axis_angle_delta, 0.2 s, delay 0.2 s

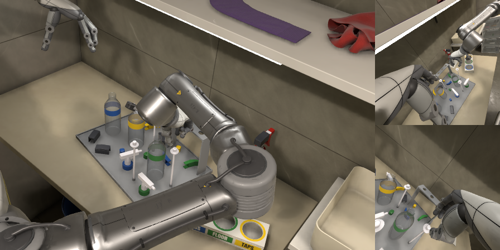R 624 25 224, 11 3 -99, 96 26 11, 32, tips 15 27 134, 26 75 135, 7 75 135, -11 44 71. L 444 287 446, -10 -12 -99, -92 40 5, 104, tips 9 10 133, 25 -112 135, 6 -113 135, -11 -113 131. Base. Camera 29 -606 976, 55 55 -63, 75 -65 10

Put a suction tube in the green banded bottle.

right position: 0.2 -0.1 -3.3; rotation: 0.49 0.26 -0.83 1.2; gripper: 3.2; thumb: 0.0 -0.1 0.1; index: 0.0 0.0 0.0; middle: 0.0 0.0 0.0; ring: 0.0 -0.1 0.1
left position: 0.0 0.0 0.0; rotation: 0.54 0.84 0.07 0.1
base: 0.0 0.0 0.0
